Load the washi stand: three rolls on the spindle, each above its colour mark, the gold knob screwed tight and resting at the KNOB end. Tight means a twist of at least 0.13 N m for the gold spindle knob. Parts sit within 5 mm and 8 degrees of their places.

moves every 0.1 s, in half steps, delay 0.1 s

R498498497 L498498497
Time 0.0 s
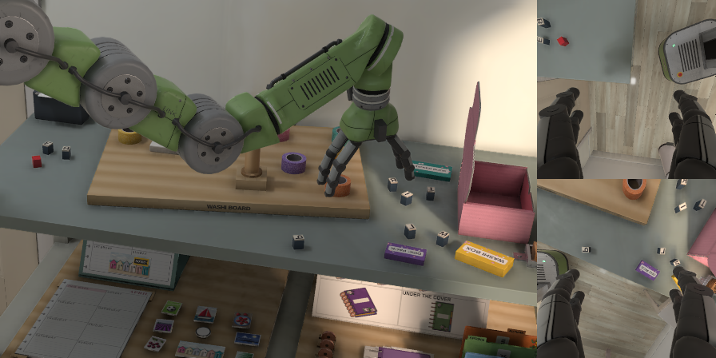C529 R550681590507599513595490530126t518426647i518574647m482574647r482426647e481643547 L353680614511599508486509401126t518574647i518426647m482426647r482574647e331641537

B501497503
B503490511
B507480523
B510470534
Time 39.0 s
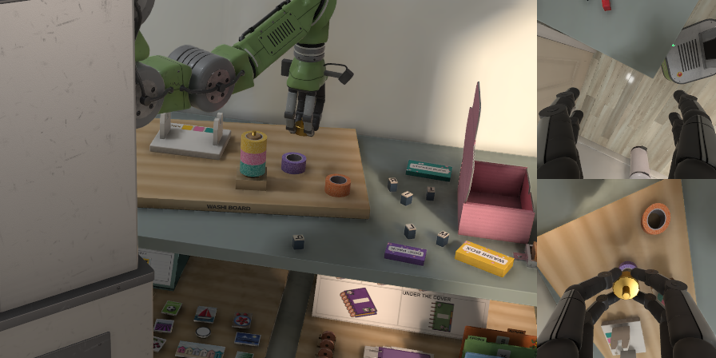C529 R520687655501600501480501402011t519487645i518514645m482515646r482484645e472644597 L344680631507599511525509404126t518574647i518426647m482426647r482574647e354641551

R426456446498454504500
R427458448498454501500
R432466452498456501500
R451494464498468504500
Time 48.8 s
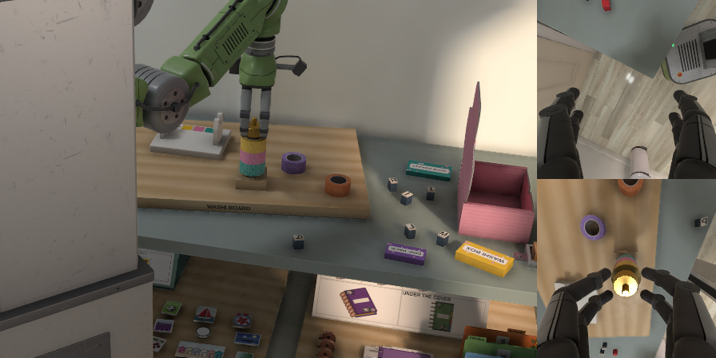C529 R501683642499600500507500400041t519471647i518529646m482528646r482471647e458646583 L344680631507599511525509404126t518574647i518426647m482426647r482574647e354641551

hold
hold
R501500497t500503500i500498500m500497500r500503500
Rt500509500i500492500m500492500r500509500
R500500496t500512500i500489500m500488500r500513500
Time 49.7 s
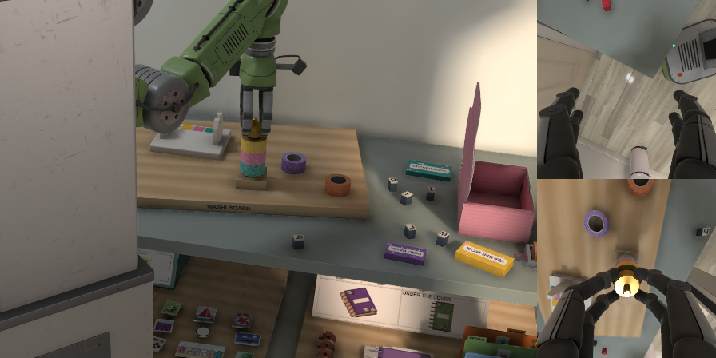C529 R501683642499600500509500400019t519483647i518518647m482519647r482482648e458647584 L344680631507599511525509404126t518574647i518426647m482426647r482574647e354641551

Rt500512495i500487494m500483494r500518493
Rt500515494i500483493m500479493r500522491
R501502497502506499500i500483493
R501512497502518499500r500519492
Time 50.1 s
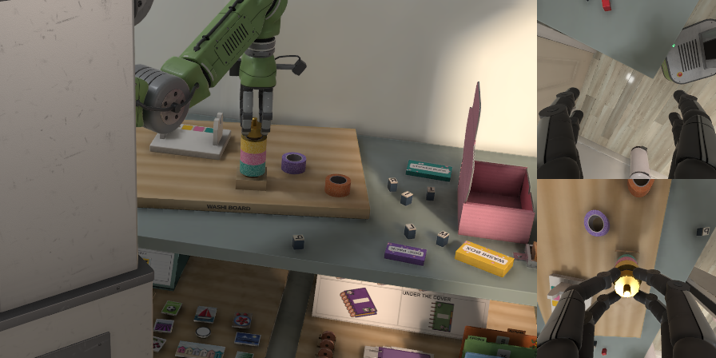C529 R501684642500600500508500400014t519486646i518516646m482517646r482484646e458647583 L344680631507599511525509404126t518574647i518426647m482426647r482574647e354641551

R500518496500544500500m500481492
R500516496498578501500t499513494i500481492m500479491r500521491
R500514496498600501500t499515493i500479491m500477490r500524489
R500512496498608501500t499517492i500477490m500475489r500526487
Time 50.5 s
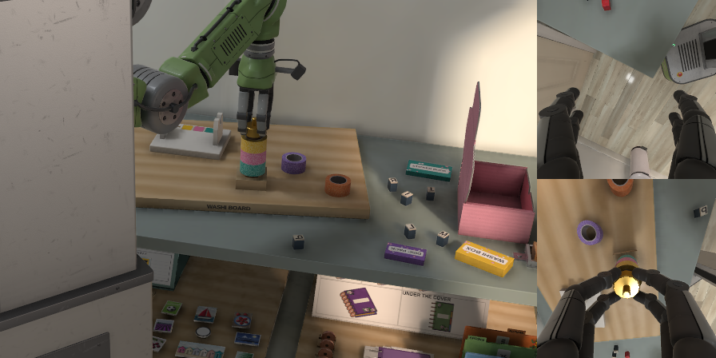C529 R501684642500600501468501405013t519486646i518515645m482516646r482484646e458645583 L344680630507599512525509404126t518574647i518426647m482426647r482574647e354641551

R500512496499610503500
R500512496499610503500
R500512496498612501500r500526488
R500512496498610501500
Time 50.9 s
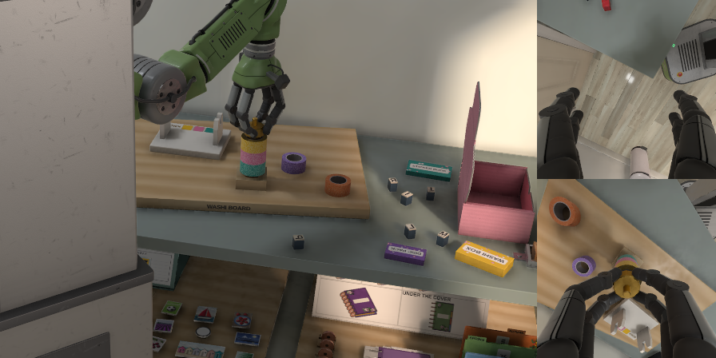C529 R501684642500600501409500458013t519487646i518515645m482516646r482485646e457640582 L344680630507599511525509404126t518574647i518426647m482426647r482574647e354641551

R500512496498610501500
R498512497498610501500
R498512497498610501500
R498514497498610501500
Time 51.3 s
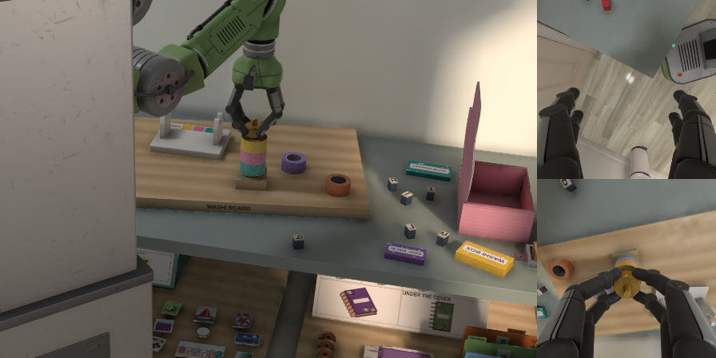C529 R501684642500600500407500536013t519487646i518515645m482516646r482485646e457638581 L344680630507599511525509404126t518574647i518426647m482426647r482574647e354641551

R498514497498610501500
R498512497498610501500
R498512497499610503500
R498514497501610502500
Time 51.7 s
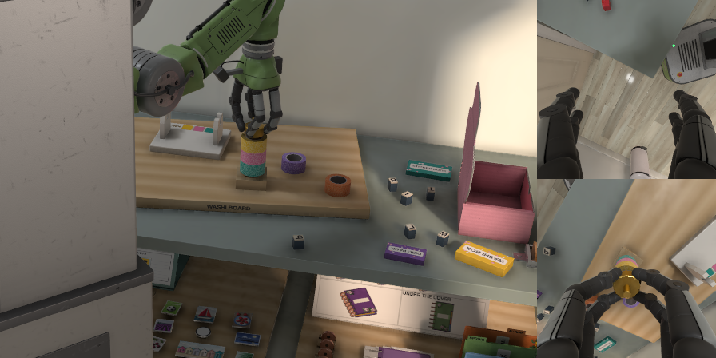C529 R501684642500600500462500593013t519487646i518515645m482516646r482485646e457638581 L344680630507599511525509404126t518574647i518426647m482426647r482574647e354641551

R498514497498610501500
R499512498498610501500
R499512498499610503500
R499512498499610503500
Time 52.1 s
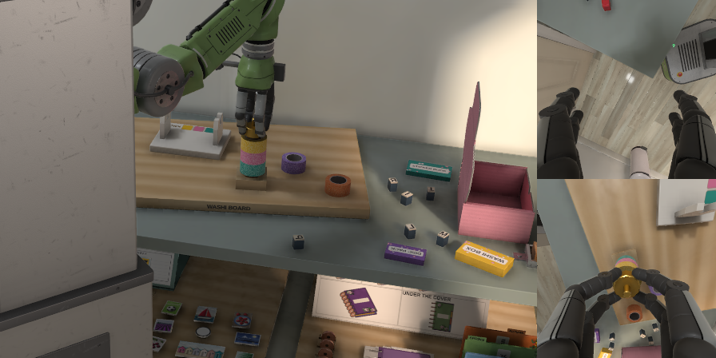C529 R501684642501600501541499591013t519487645i518515645m482516646r482485646e456638581 L344680630507599511525509404126t518574647i518426647m482426647r482574647e354641551

R499512498499610503500
R499512498498610501500
R501512497498610501500
R501512497499610503500
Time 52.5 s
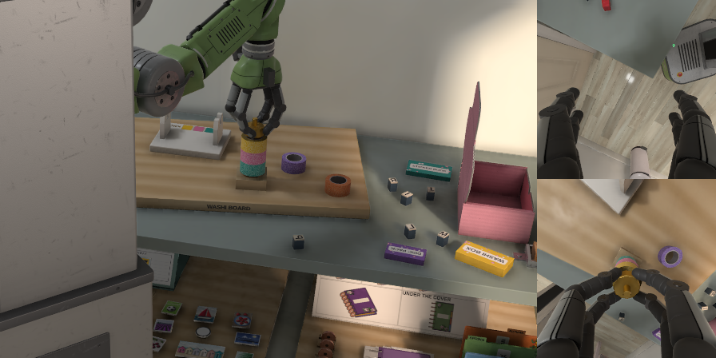C529 R501684642501600500597499524013t519487645i518515645m482516646r482485646e457638581 L344680630507599511525509404126t518574647i518426647m482426647r482574647e354641551

R501512497499610503500
R500512496498610501500t498516493i501477489m501475489r501525488
R500514496500612500500i501477489m501475489r501525488
R500512496501610502500i501477490m501475489r501525489
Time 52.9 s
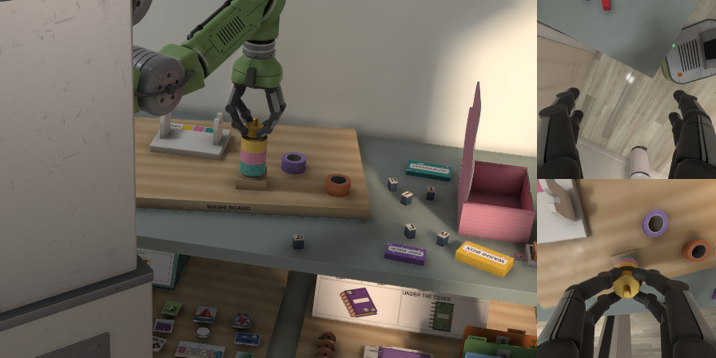C529 R501684642501600500584500446013t519486646i518515645m482516646r482485646e457638581 L344680630507599511525509404126t518574647i518426647m482426647r482574647e354641551

R500512496499586503500i501477490m501475489r501525488
R501512497498542501500i501478490m501475489r501525488
R501512497498512501500i501478490m501475489r501526488
Ri501478490m501475489r501525488
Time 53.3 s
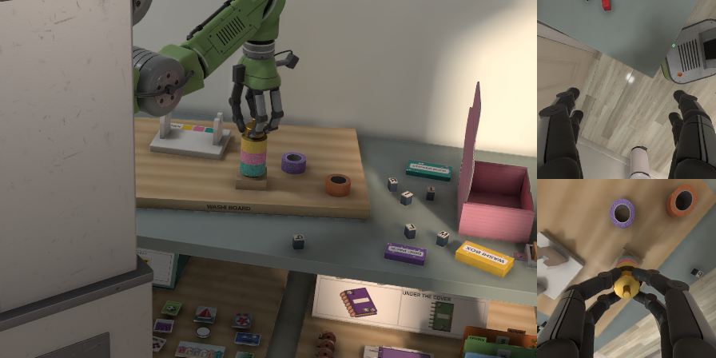C529 R501684642500600501558500418013t519486646i518515645m482516646r482485646e457638581 L344680630507599511525509404126t518574647i518426647m482426647r482574647e354641551

Ri501478490m501475489r501525488
R500510496t499508497i501488496m501487495r501513495e501518502
R500508496t500501500i500499500m500499500r500501500e501520502
R501506497t500499500i500501500m500501500r500499500e501516502 Le499500503
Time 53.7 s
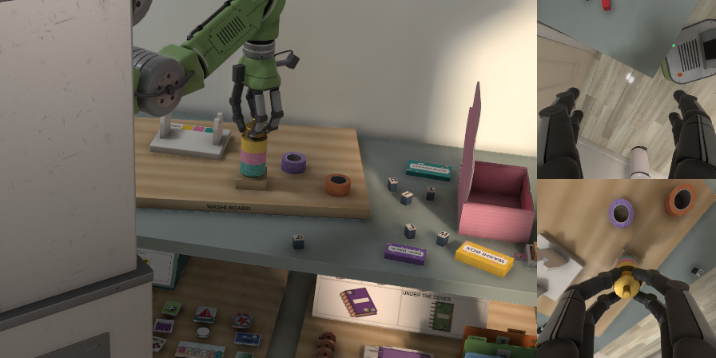C529 R501684642500600500557500418014t519485646i518516645m482516646r482484646e457640582 L344680630507599511525509404126t518574647i518426647m482426647r482574647e354642551

R499504498t500499500i500502500m500501500r500499500e501510502 Le500494500
R500502496t500498500m500502500r500499500e501508502 Le500494500
R500500496t500498500i500502500m500502500r500498500e501506502 Le500494500
R500498496500474500500t499490500i500510501m500509501r500491500
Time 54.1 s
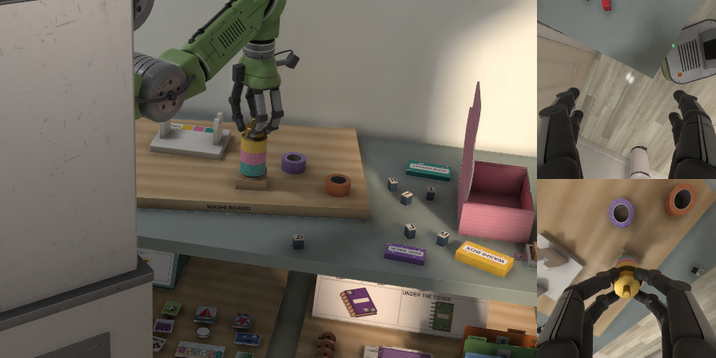C529 R501684642500600500557500418018t520483646i518518645m482518646r482482646e457641582 L344680631507599511525509404126t518574647i518426647m482426647r482574647e354640551

R498496497500428500500t499486500i500514501m500513501r500487500
R498494497500394500500i500511501m500509501r500488500
R498494497500382500500t500495500i500504500m500504500r500495500
R501494497500380500500t500501500r500500501
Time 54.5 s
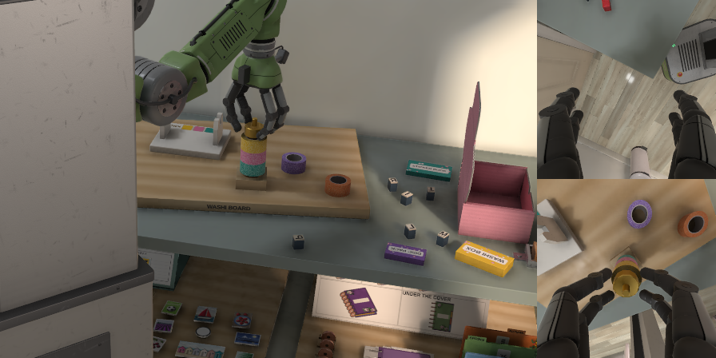C529 R501684642500600500593500462043t519470646i518529646m482529647r482470647e458644583 L344680631507599511525509404126t518574647i518426647m482426647r482574647e354640551

R501496497500382500500i500499500r500502500
R500498496500380500500
R499500498500380500500e500504500
R499500498500380500500
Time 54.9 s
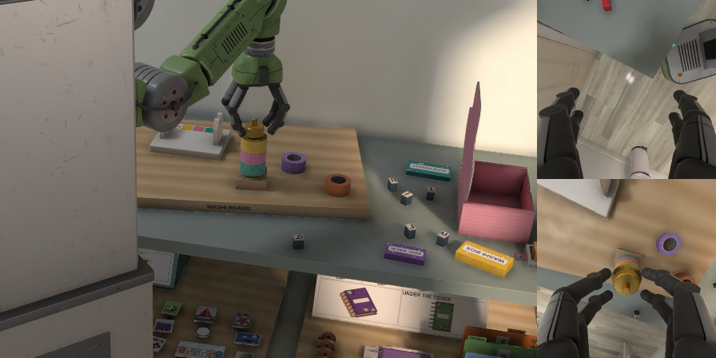C529 R501683642500600500588500548041t519472646i518529646m482529647r482471647e458646583 L344680631507599511525509404126t518574647i518426647m482426647r482574647e354640551

R500498496501382502500e501500502
R500498496501380502500e500498500 Le499506503
R499498498500380500500e500496500
R499500498500380500500e500498500
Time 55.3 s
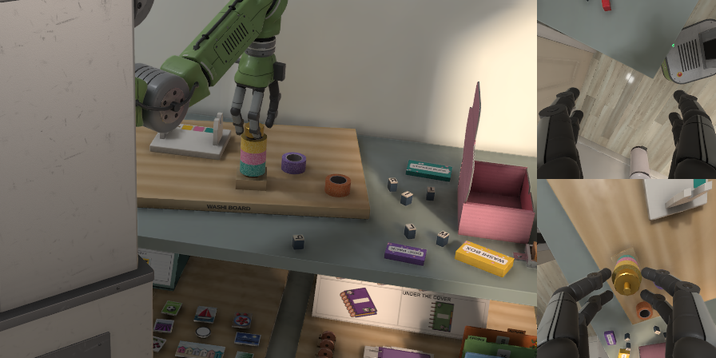C529 R501683642499600500518500598041t519472646i518529646m482529647r482472647e458646583 L344680631507599511525509404126t518574647i518426647m482426647r482574647e354641551

R501498497500382500500
R501498497502380499500e501502502
R499500498502380499500e500500500
R498498497500380500500e500498500
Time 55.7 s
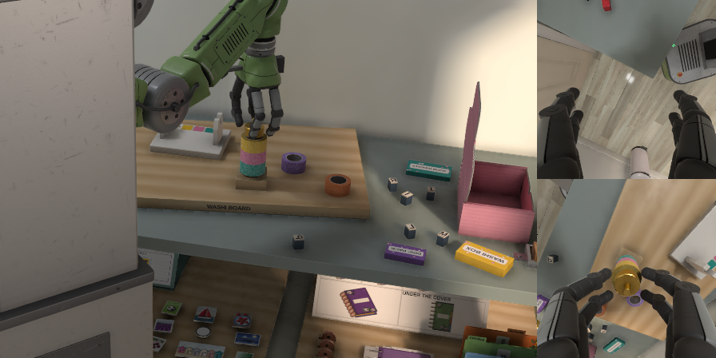C529 R501683642500600500435499576040t519472646i518529646m482529647r482472647e458646583 L344680631507599511525509404126t518574647i518426647m482426647r482574647e354640551

R500498496500380500500e501500502
R501498497502382499500e501500502
R499498498502380499500e501500502
R498498497500380500500e501500502
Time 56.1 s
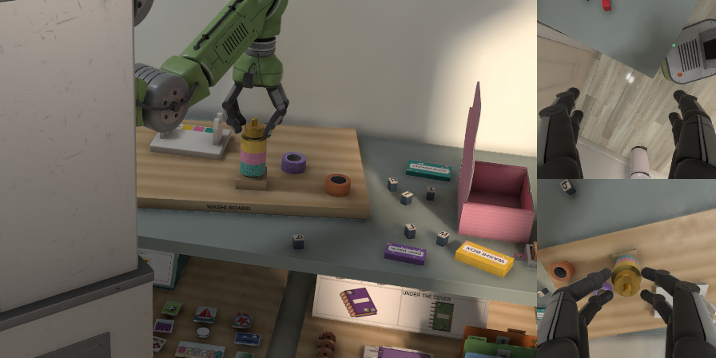C529 R501683642499600500400499497040t519472646i518529646m482529647r482472647e458646583 L344680631507599511525509404126t518574647i518426647m482426647r482574647e354640551

R500498496500380500500e501502502
R501498497502382499500e501502502
R499498498502380499500e500500500
R499498498502380499500e500500500
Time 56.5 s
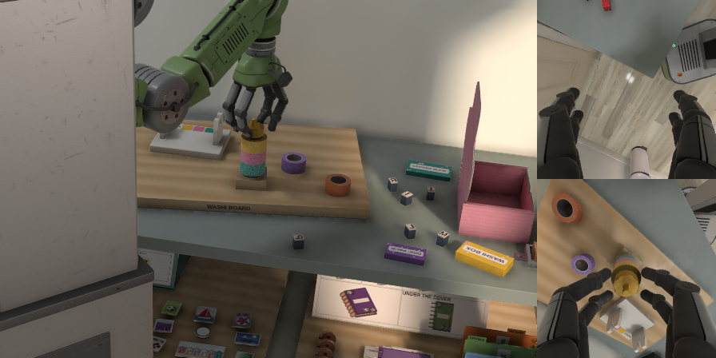C529 R501683642499600500439500421040t519472646i518529646m482529647r482472647e458646583 L344680631507599511525509404126t518574647i518426647m482426647r482574647e354640551

R498498497500380500500e501502502
R500498496500408500500
R501498497502454499500
hold
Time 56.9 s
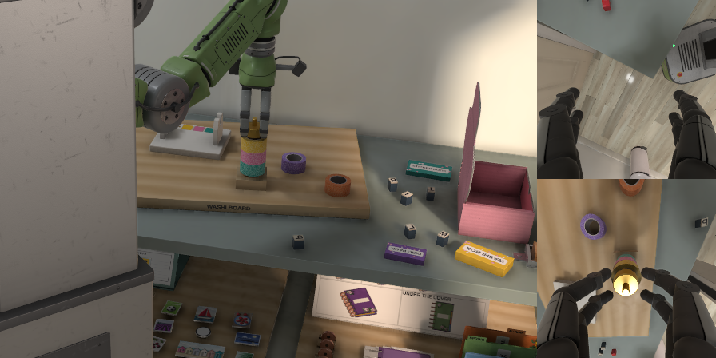C529 R501683642499600500509500400040t519472646i518529646m482529647r482472647e458647584 L344680631507599511525509404126t518574647i518426647m482426647r482574647e354640551

hold
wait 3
R498498497
hold
hold
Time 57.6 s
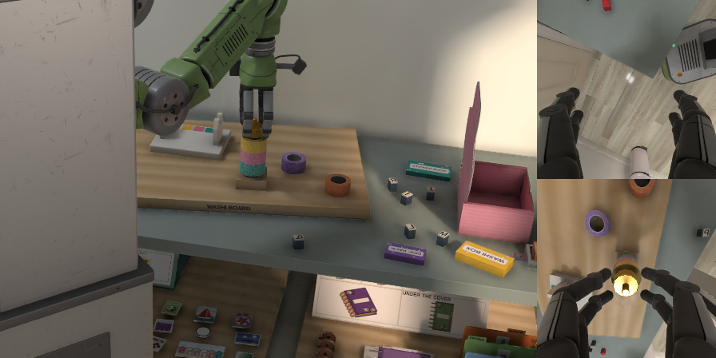C529 R501683642500600500510500401040t519472646i518529646m482529647r482472647e458647583 L344680631507599511525509404126t518574647i518426647m482426647r482574647e354640551

hold
R499500498t500505500i500495500m500495500r500506500
R499502498t500511500i500490500m500489500r500511500
Rt500511500i500489500m500488500r500512500
Rt500511500i500489500m500488500r500511500
Rt500502499i500496499m500496499r500504499
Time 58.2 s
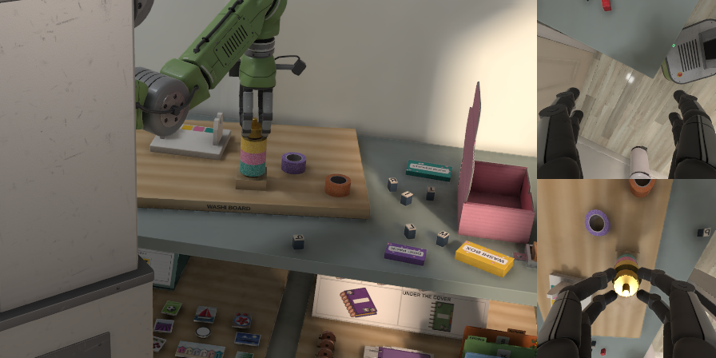C529 R501684642500600500510500401022t519482646i518520646m482519647r482481647e458648583 L344680631507599511525509404126t518574647i518426647m482426647r482574647e354640551

Rt500507497i500489496m500489495r500511495
R500500496500502500500t500513494i500481492m500481491r500519491
R501508497500510500500t500516493i500479491m500478490r500522490
R499516498500526500500t500511496i500485494m500485494r500516494
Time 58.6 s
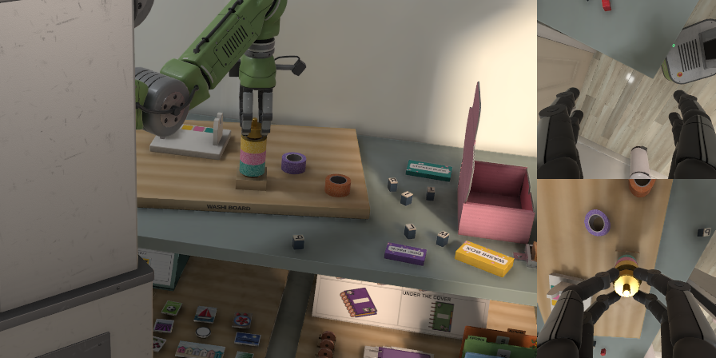C529 R501684642500600500509500400016t519484646i518517646m482516645r482484645e458648583 L344680631507599511525509404126t518574647i518426647m482426647r482574647e354640551

R498520497498560501500t499511496i500484494r500516494
R500516496498592501500t499512495i500482492m500483493r500518492
R501514497498606501500t499514494i500479491m500481492r500521491
R501512497498610501500t499515493i500478490m500479490r500523489
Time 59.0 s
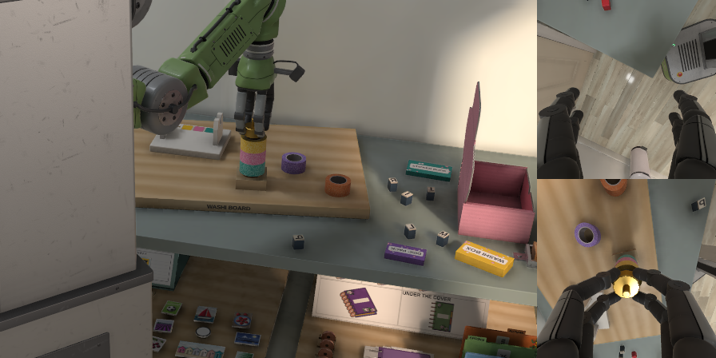C529 R501684642500600501460501408015t519485645i518516645m482515645r482485645e458645583 L344680630507599512525509404126t518574647i518426647m482426647r482574647e354640551

R501512497499610503500r500522490
R500512496499612503500
R500512496498612501500
R501512495498610501500
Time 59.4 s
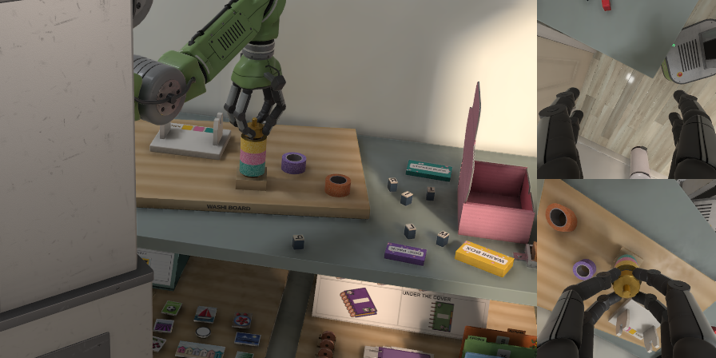C529 R501685642500600500406500466015t519485645i518516645m482515645r482485645e457640582 L344680630507599511525509404126t518574647i518426647m482426647r482574647e354640551

R501512495500610500500
R500512496500610500500
R500512496499610503500
R501512495499610503500
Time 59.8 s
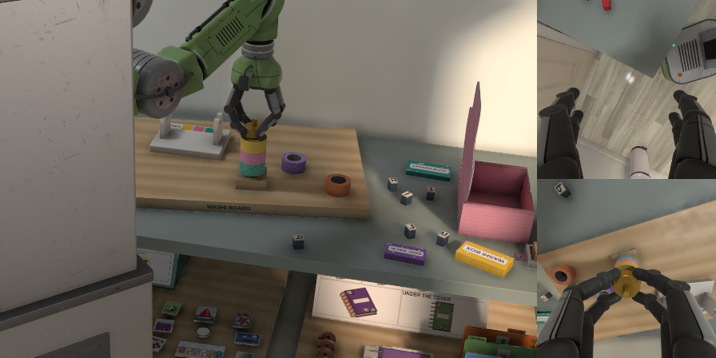C529 R501685642501600501410500544015t519485645i518516645m482515645r482485645e457639581 L344680630507599511525509404126t518574647i518426647m482426647r482574647e354640551

R500512496498610501500
R500512496498610501500
R500512496501610502500
R500512496501610502500
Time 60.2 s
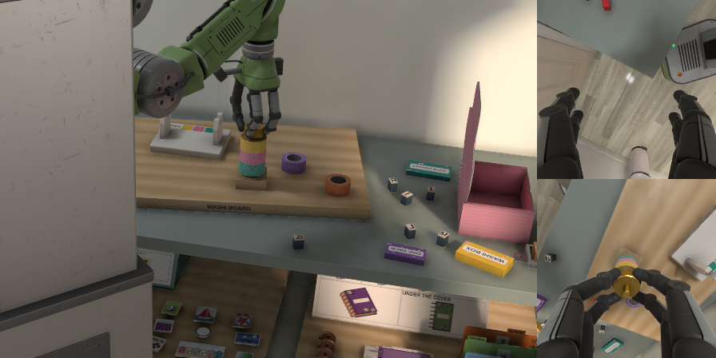C529 R501685642500600500470500595015t519485645i518516645m482515645r482485645e457639581 L344680630507599511525509404126t518574647i518426647m482426647r482574647e354640551

R500512496498610501500
R500512496498610501500
R500512496498610501500
R500512496498612501500
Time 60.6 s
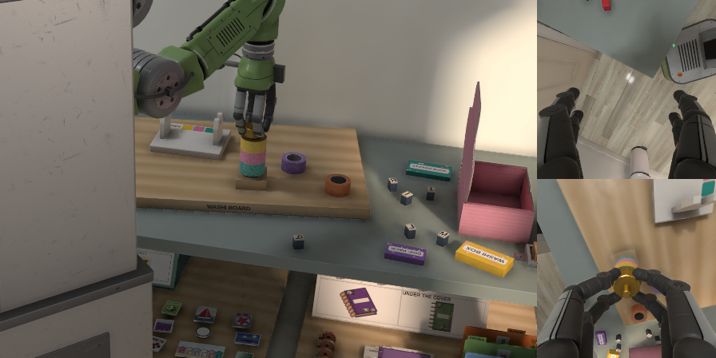C529 R501685642500600501548499588015t519485645i518516645m482515645r482485645e457639581 L344680630507599511525509404126t518574647i518426647m482426647r482574647e354640551

R500512496498612501500
R500512496500610500500
R500512496500610500500
R498510497498610501500
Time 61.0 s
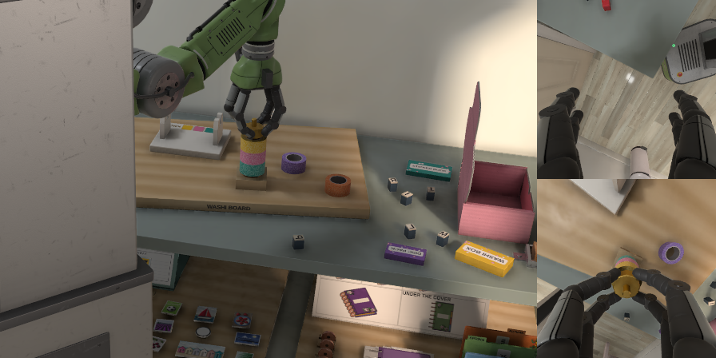C529 R501685642500600501597500526015t519485645i518516645m482515644r482485645e456639581 L344680630507599511525509404126t518574647i518426647m482426647r482574647e354640551

R498512497499610503500
R501512497500612500500
R501512497498612501500
R498512497498602501500
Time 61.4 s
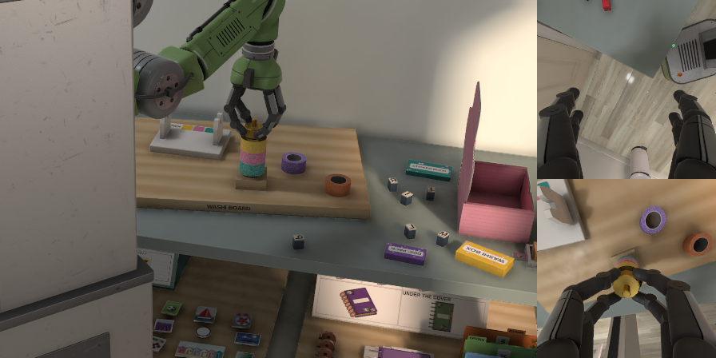C529 R501685642500600501579500439015t519485645i518516645m482515644r482485645e457639581 L344680630507599511525509404126t518574647i518426647m482426647r482574647e354640551

R501512497498566501500
R501512497
hold
hold
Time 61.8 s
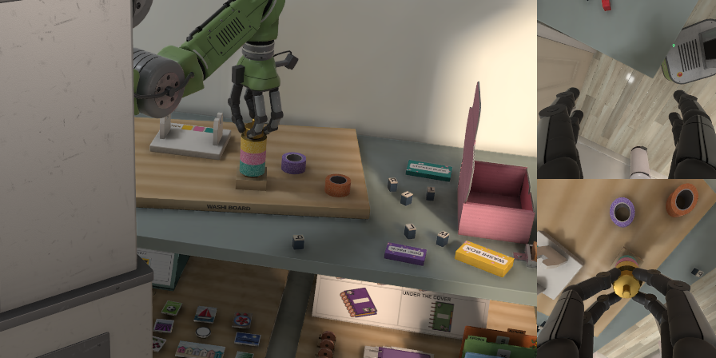C529 R501685642500600500559500419015t519485645i518516645m482515644r482485645e457639581 L344680630507599511525509404126t518574647i518426647m482426647r482574647e354640551

R500508496t500507497i500489496m500489496r500512496e500514500
R500506496t500501500i500499500m500499500r500501500e501516502 Le499502503
R501504497t500499500i500501500m500501500r500499500e501512502 Le500498500
R501502497t500499500i500501500m500501500r500499500
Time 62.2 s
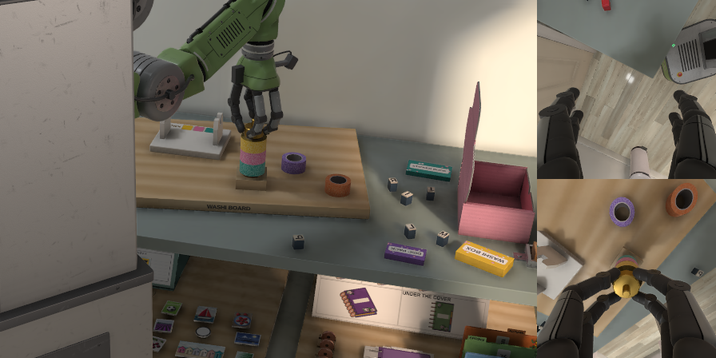C529 R501685642500600500559500419017t520484645i518518645m482516645r482484645e457641582 L344680630507599511525509404126t518574647i518426647m482426647r482574647e354641551

R500500496t500498500i500501500m500501500r500499500
R500498496500494500500t500498500i500502500m500502500r500498500
R499496498500454500500t499490501i500509501m500510501r500490501
R499494498500410500500t499488501i500512501m500513501r500488501
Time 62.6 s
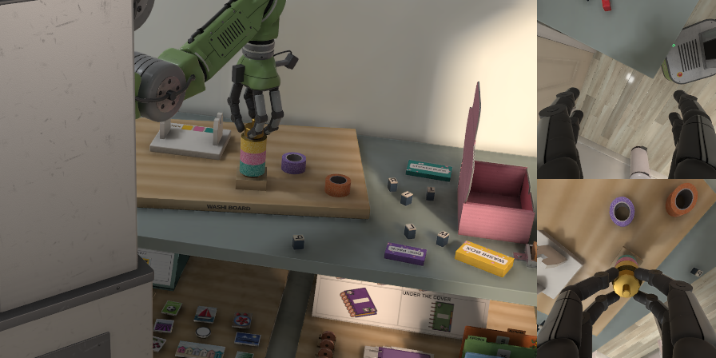C529 R501684642500600500563500423022t520482645i518520645m482518645r482482645e457641582 L344680631507599511525509404126t518574647i518426647m482426647r482574647e354640551

R501492497500388500500t499490501m500512501
R501492497502384499500t499496501i500504501m500505501r500496501
R500496496500384500500
R500498496500384500500t500501500i500499500
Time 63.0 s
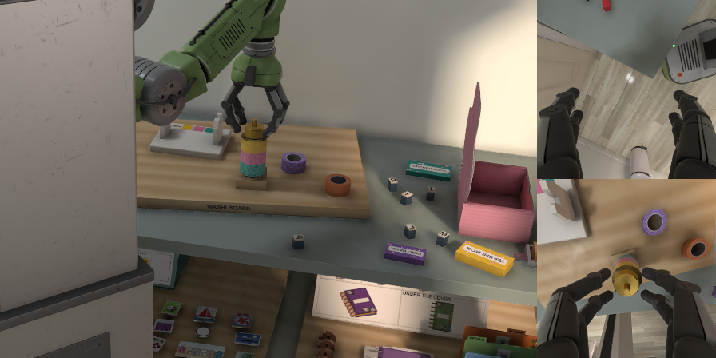C529 R501683642500600500600500493043t518471647i518530646m482529646r482471647e457644583 L344680631507599511525509404126t518574647i518426647m482426647r482574647e354640551

R501498497500386500500m500499500
R501500497500386500500i500499500e501504502
R499498498500384500500
R498498497500384500500e501502502
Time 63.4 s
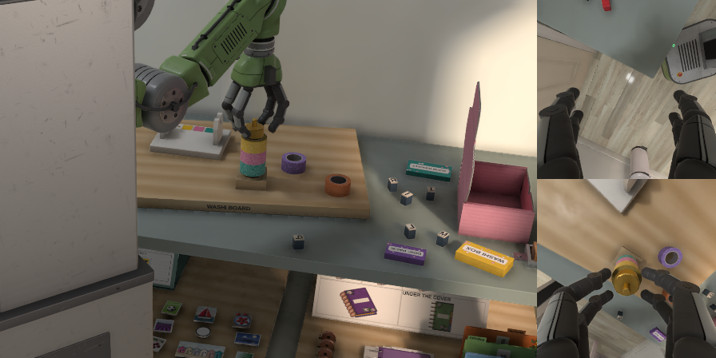C529 R501683642500600500570500571041t519472646i518529646m482529646r482472647e458646583 L344680631507599511525509404126t518574647i518426647m482426647r482574647e354640551

R498500497500386500500e501500502
R501498497500386500500
R501498497500384500500e502502503
R501498497500384500500e501498502
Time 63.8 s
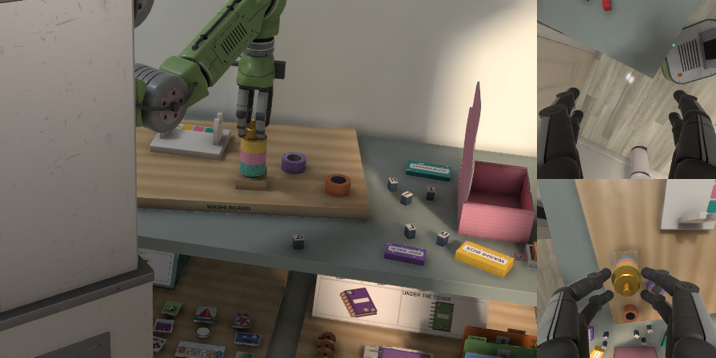C529 R501683642500600500492500600040t519472646i518528647m482529646r482472647e458646583 L344680631507599511525509404126t518574647i518426647m482426647r482574647e354640551

R498500497500384500500e501498502
R498500497500384500500e501500502
R499498498500386500500e501500502
R501498497502384499500e501500502
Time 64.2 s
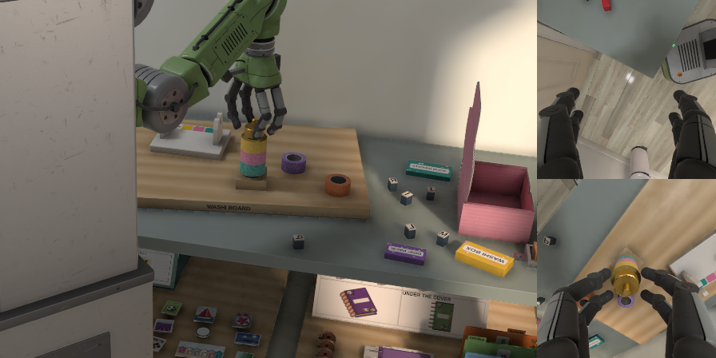C529 R501683642500600500419500559040t519472646i518528647m482529646r482472647e458646583 L344680631507599511525509404126t518574647i518426647m482426647r482574647e354640551

R501498497502384499500e500500500
R500498496500392500500e501498502
R498498497500432500500
hold
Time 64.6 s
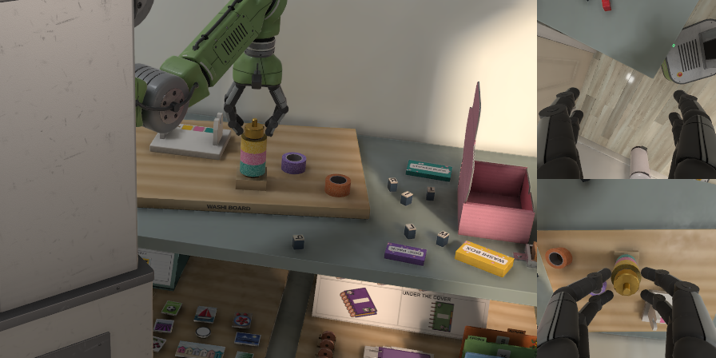C529 R501683642499600500401499483040t519472646i518528647m482529646r482472647e458646583 L344680631507599511525509404126t518574647i518426647m482426647r482574647e354640551

hold
hold
R501498497500500500500t500505500i500494500m500495500r500506500
R501500497t500511500i500489500m500489500r500512500
Rt500512500i500488500m500488500r500513500
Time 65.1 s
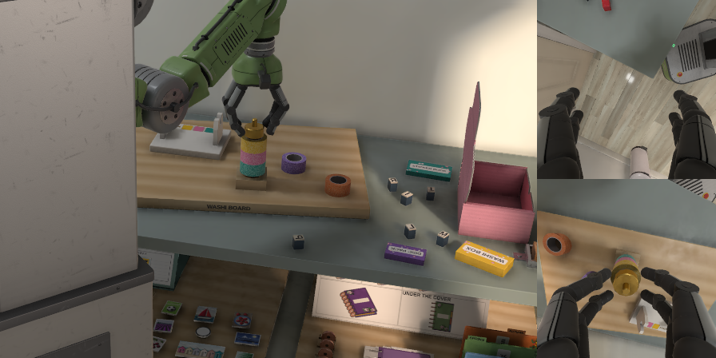C529 R501683642500600500402500479036t519474646i518526647m482527646r482474647e458646583 L344680631507599511525509404126t518574647i518426647m482426647r482574647e354640551

Rt500511500i500489500m500488500r500511500
Rt500505500i500495500m500495500
Rt500504498i500492497m500493497r500508496
Rt500515493i500478490m500478490r500523489
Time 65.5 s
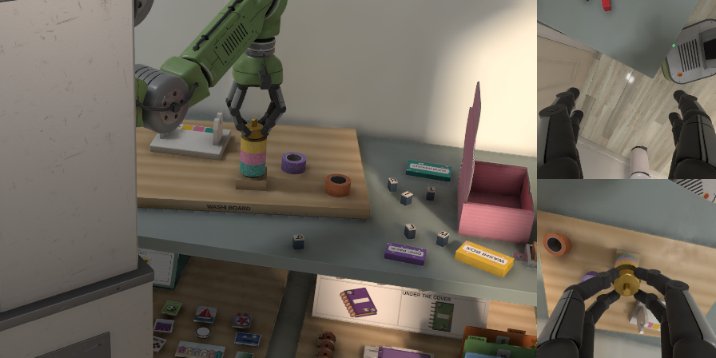C529 R501683642500600500402500479019t519483647i518518648m482518647r482483648e458646583 L344680631507599511525509404126t518574647i518426647m482426647r482574647e354640551

Rt500524487i500465480m500466480r500535479
Rt500526486i500463477m500463478r500538477
hold
Ri500464479
